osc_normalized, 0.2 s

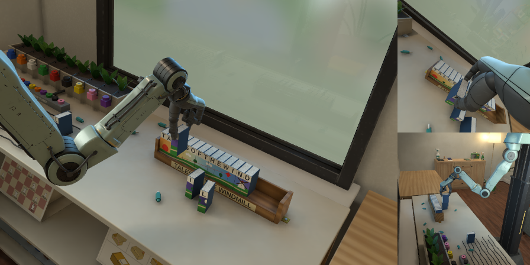R 618 -163 964, 0 2 -100, 100 4 0, 34, tips 19 19 149, 19 92 150, 8 54 76, -13 51 68. Base. Camera -247 -746 1591, 73 44 -52, 57 -81 12

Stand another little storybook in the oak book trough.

[0.086, -0.269, 0.043, 0.005, 0.004, -0.008, 0.68, 0.000, 0.025, -0.006, 0.001, -0.025, -0.006, 0.000, 0.000, 0.000, 0.000, 0.000, 0.000, 0.000, 0.000, 0.000]
